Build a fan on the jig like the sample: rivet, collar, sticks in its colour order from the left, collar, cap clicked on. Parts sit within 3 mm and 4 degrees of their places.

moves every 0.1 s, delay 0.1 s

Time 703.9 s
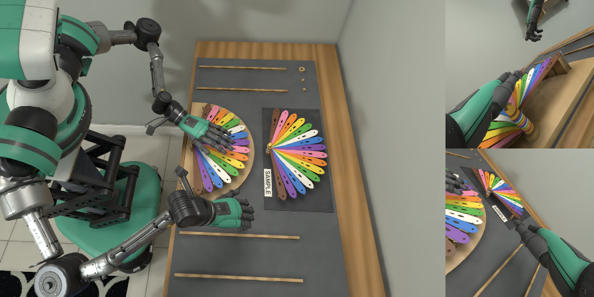C558 R500711322500600500595500531000t565596580i523580605m504584611r486579606l468569591e407696282 L485734390542587474426550546029t555396574i527357597m504347602r483355597l460378585e425701497

hold
Lt499499500
hold
Lt501500500
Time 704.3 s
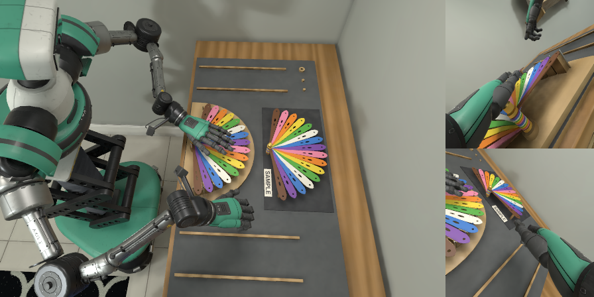C558 R500711322500600500595500531000t565596580i523580605m504584611r486579606l468569591e407696282 L485735390542587474426550546029t555396574i527357597m504347602r483355597l460378585e425701497

Lt501500500
Lt501501500
Lt502501500
L499501500t501500500
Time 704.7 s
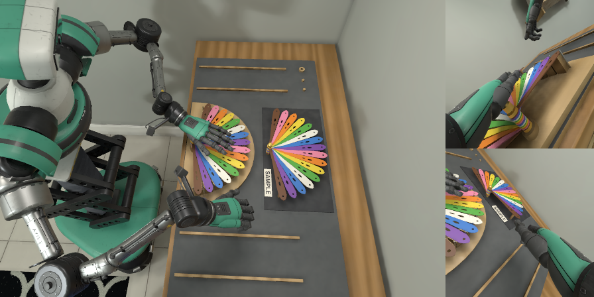C558 R500711322500600500595500531000t565596580i523580605m504584611r486579606l468569591e407696282 L485735390542587474426550546029t556396574i527357597m504347602r483355597l460378585e425701497

L499502500
L500503500t499500500
L500503500t500500501
Lt499500500
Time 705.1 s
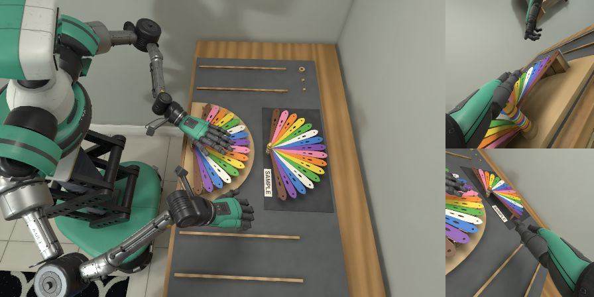C558 R500711322500600500595500531000t565596580i523580605m504584611r486579606l468569591e407696282 L485735390542587474426550546029t556396574i527357597m504347602r483355597l460378585e425701497

hold
Lt501500500
hold
Lt498499500
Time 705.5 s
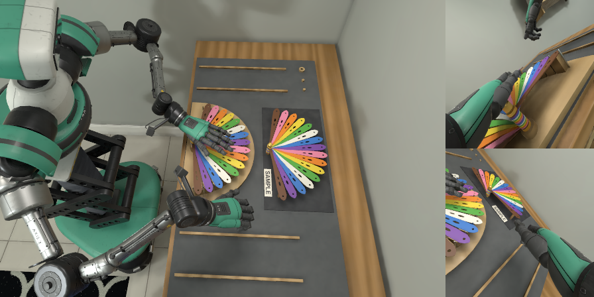C558 R500711322500600500595500531000t565596580i523580605m504584611r486579606l468569591e407696282 L484735390542587474426549546029t557396574i527357597m504347602r483355597l460378585e425701497

Lt498500500
hold
Lt499500500
L501503500
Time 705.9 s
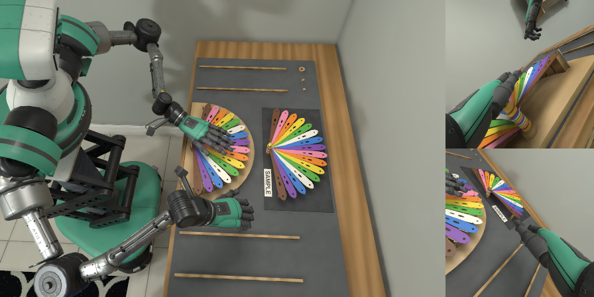C558 R500711322500600500595500531000t565596580i523580605m504584611r486579606l468569591e407696282 L484735390542587474426549546029t554396574i527357597m504347602r483355597l460378585e425701497

L501504500t502500500
L501506501t501500500
L501507501
Lt499500500
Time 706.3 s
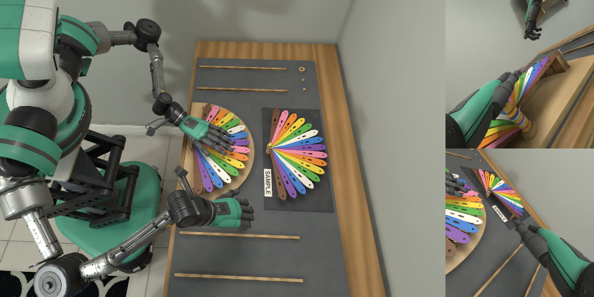C558 R500711322500600500595500531000t565596580i523580605m504584611r486579606l468569591e407696282 L485736390542587473426549546029t555396574i527357597m504347602r483355597l460378585e425701497

hold
hold
hold
Lt499500500
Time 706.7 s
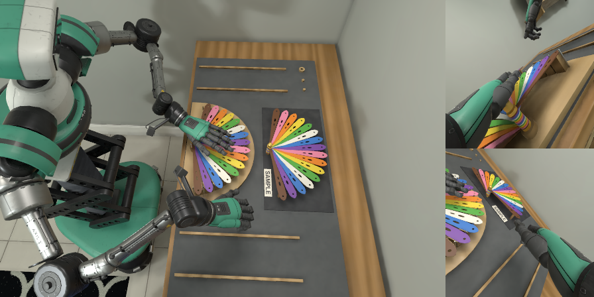C558 R500711322500600500595500531000t565596580i523580605m504584611r486579606l468569591e407696282 L485736390541587474426549546029t554396574i527357597m504347602r483355597l460378585e425701497

Lt501500501
L501507500
L502508500
L502509500
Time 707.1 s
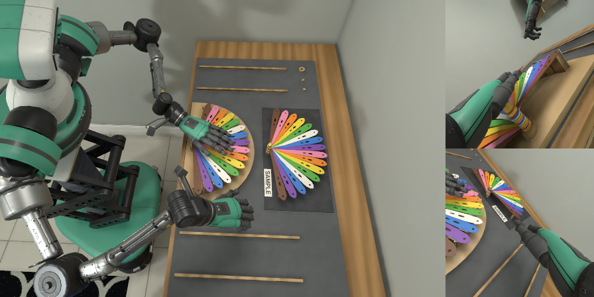C558 R500711322500600500595500531000t565596580i523580605m504584611r486579606l468569591e407696282 L485736390541587474426549546029t555396575i527357597m504347602r483355597l460378585e425701497

L502510501
L501511501
Lt501500500
hold
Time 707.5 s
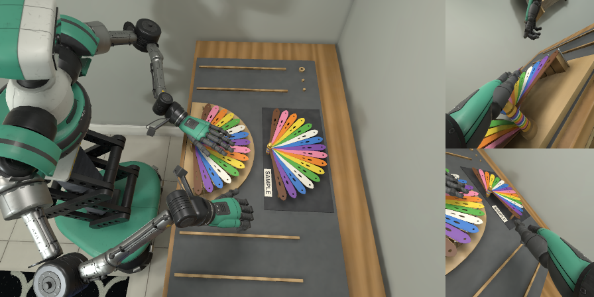C558 R500711322500600500595500531000t565596580i523580605m504584611r486579606l468569591e407696282 L484736390541587474426549546029t555396575i527357597m504347602r483355597l460378585e425701497

hold
Lt502501500
L502510501
Lt501500500
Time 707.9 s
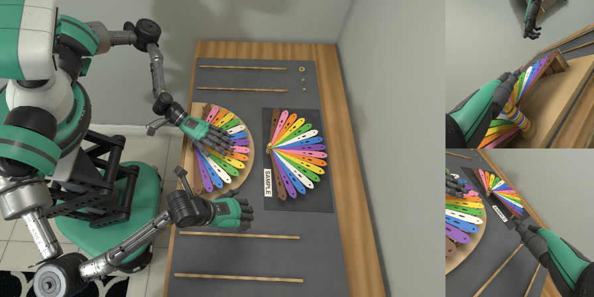C558 R500711322500600500595500531000t565596580i523580605m504584611r486579606l468569591e407696282 L484736390541588474426548546029t556396574i527357597m504347602r483355597l460378585e425701497

L502511501
L502512501t499500500
L502513501t501500500
L502514501t499500500
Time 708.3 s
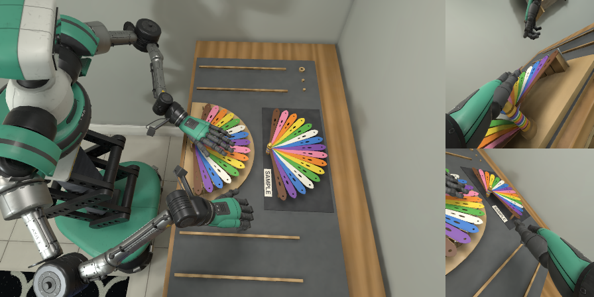C558 R500711322500600500595500531000t565596580i523580605m504584611r486579606l468569591e407696282 L485736390541588474426548546030t557397574i527357597m504347602r483355597l460378585e425701497

Lt499500500
hold
hold
Lt497498500
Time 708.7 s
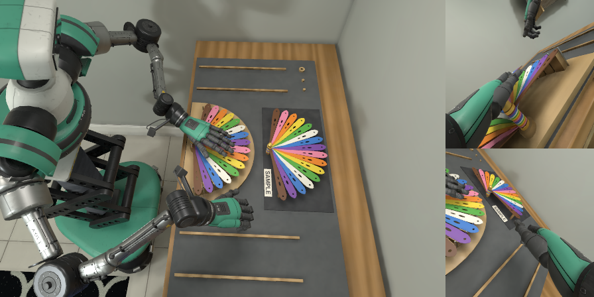C558 R500711322500600500595500531000t565596580i523580605m504584611r486579606l468569591e407696282 L485737390540588474426548546032t560399574i527357597m504347602r483355597l460378585e425701497

Lt497498500
Lt497499500
Lt499500500
Lt498499500
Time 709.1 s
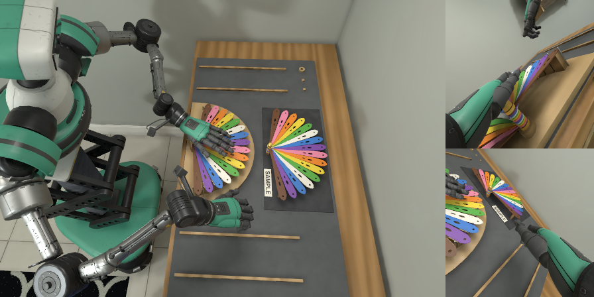C558 R500711322500600500595500531000t565596580i523580605m504584611r486579606l468569591e407696282 L485737390540588474426548546029t556396574i527357597m504347602r483355597l460378585e425701497

Lt499500500
hold
hold
Lt499500501
